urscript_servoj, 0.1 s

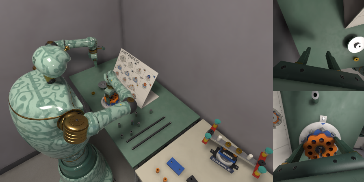R joints 79 -1 -89 85 -142 109 121, 408 80 55, 0 0 -100, -94 -34 0, 99. L joints 87 71 -85 90 119 -104 27, 471 465 116, 0 0 -100, -42 -91 0, 52. Torso joints 336. Base. Camera 34 -723 1002, 42 57 -71, 80 -59 0
servoj([1.3869, -0.0209, -1.5532, 1.4841, -2.4856, 1.9039, 2.1183]) # right
rq_move(25) # right
servoj([1.5228, 1.2439, -1.4804, 1.5682, 2.0852, -1.8191, 0.4627]) # left
rq_move(134) # left
set_torso([0.336])
set_base([0.000, 0.000, 0.0000])

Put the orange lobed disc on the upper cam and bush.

servoj([1.3902, -0.0261, -1.5593, 1.4813, -2.4875, 1.9086, 2.1201]) # right
rq_move(0) # right
